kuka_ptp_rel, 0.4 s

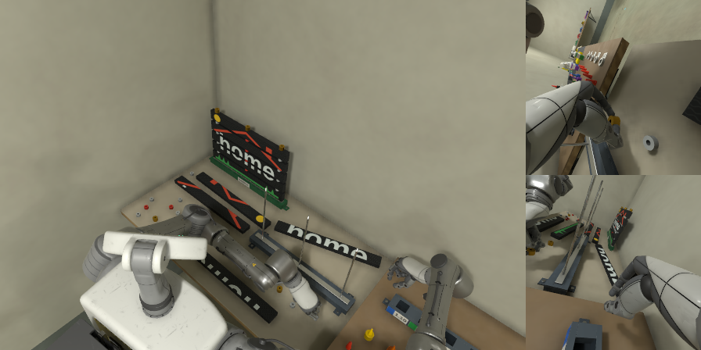R joints 47 60 -29 68 113 -77 -57, 690 -412 137, -2 24 -97, 42 88 21, 4, tips 16 36 135, 17 65 136, 7 47 80, -11 43 71. L joints 60 17 -80 106 46 -48 -16, 486 -209 35, 38 -15 -91, 38 92 0, 6, tips 17 -35 123, 18 -68 124, 7 -48 73, -11 -45 65. Torso joints 702. Base. Camera -178 -397 1270, 62 39 -68, 56 -83 4

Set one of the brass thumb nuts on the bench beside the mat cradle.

R: GRIP(4.0)
L: PTP_REL {A1 -0.88, A2 -0.27, A3 -0.55, A4 -0.84, A5 -0.74, A6 0.70, A7 -0.43}
L: GRIP(0.0)
